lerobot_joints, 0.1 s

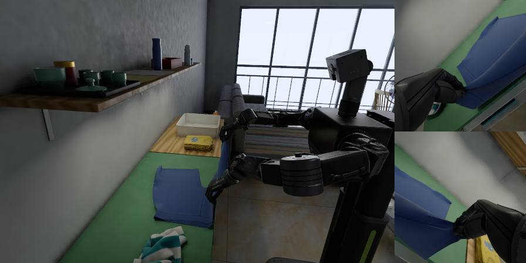R joints 39 64 -38 123 40 -71 49, 525 -277 1010, 21 0 -98, 98 0 21, 0, tips 12 33 105, 19 43 106, 4 43 106, -10 38 103, -23 40 92. L joints 97 42 -118 112 45 -59 89, 532 142 919, 0 0 -100, -100 0 0, 0, tips 13 -45 102, 18 -55 106, 4 -55 104, -11 -49 102, -23 -51 92. Torso joints 736. Base. Camera 504 910 1500, 14 -93 -35, -99 -15 2
{"right_j1.pos": 39.4, "right_j2.pos": 64.5, "right_j3.pos": -37.5, "right_j4.pos": 123.3, "right_j5.pos": 39.5, "right_j6.pos": -70.5, "right_j7.pos": 49.3, "right_grip.pos": 0, "right_thumb_x.pos": 12.1, "right_thumb_y.pos": 32.9, "right_thumb_z.pos": 104.9, "right_index_x.pos": 18.8, "right_index_y.pos": 42.5, "right_index_z.pos": 105.7, "right_middle_x.pos": 3.6, "right_middle_y.pos": 42.5, "right_middle_z.pos": 106.3, "right_ring_x.pos": -10.4, "right_ring_y.pos": 38.2, "right_ring_z.pos": 102.5, "right_little_x.pos": -22.7, "right_little_y.pos": 39.7, "right_little_z.pos": 92.2, "left_j1.pos": 96.8, "left_j2.pos": 41.7, "left_j3.pos": -117.7, "left_j4.pos": 111.7, "left_j5.pos": 45.2, "left_j6.pos": -59.2, "left_j7.pos": 88.8, "left_grip.pos": 0, "left_thumb_x.pos": 13.3, "left_thumb_y.pos": -45.2, "left_thumb_z.pos": 101.8, "left_index_x.pos": 18.0, "left_index_y.pos": -55.2, "left_index_z.pos": 106.1, "left_middle_x.pos": 4.0, "left_middle_y.pos": -55.0, "left_middle_z.pos": 103.9, "left_ring_x.pos": -10.7, "left_ring_y.pos": -49.1, "left_ring_z.pos": 101.9, "left_little_x.pos": -22.8, "left_little_y.pos": -51.4, "left_little_z.pos": 92.1, "t1.pos": 735.6, "forward.pos": 0.0, "left.pos": 0.0, "turn_left.pos": 0.0}

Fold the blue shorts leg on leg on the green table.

{"right_j1.pos": 39.6, "right_j2.pos": 64.1, "right_j3.pos": -37.7, "right_j4.pos": 122.7, "right_j5.pos": 39.6, "right_j6.pos": -70.5, "right_j7.pos": 49.0, "right_grip.pos": 0, "right_thumb_x.pos": 20.5, "right_thumb_y.pos": 76.8, "right_thumb_z.pos": 72.8, "right_index_x.pos": 13.8, "right_index_y.pos": 15.7, "right_index_z.pos": 89.7, "right_middle_x.pos": 5.2, "right_middle_y.pos": 27.4, "right_middle_z.pos": 96.5, "right_ring_x.pos": -10.4, "right_ring_y.pos": 38.1, "right_ring_z.pos": 102.5, "right_little_x.pos": -22.7, "right_little_y.pos": 39.7, "right_little_z.pos": 92.2, "left_j1.pos": 96.7, "left_j2.pos": 41.5, "left_j3.pos": -117.7, "left_j4.pos": 111.1, "left_j5.pos": 45.5, "left_j6.pos": -58.9, "left_j7.pos": 88.5, "left_grip.pos": 0, "left_thumb_x.pos": 19.3, "left_thumb_y.pos": -77.9, "left_thumb_z.pos": 75.7, "left_index_x.pos": 16.4, "left_index_y.pos": -27.0, "left_index_z.pos": 93.7, "left_middle_x.pos": 4.2, "left_middle_y.pos": -46.5, "left_middle_z.pos": 99.9, "left_ring_x.pos": -10.8, "left_ring_y.pos": -49.1, "left_ring_z.pos": 101.9, "left_little_x.pos": -22.7, "left_little_y.pos": -51.4, "left_little_z.pos": 92.1, "t1.pos": 735.6, "forward.pos": 27.3, "left.pos": 0.0, "turn_left.pos": 0.0}
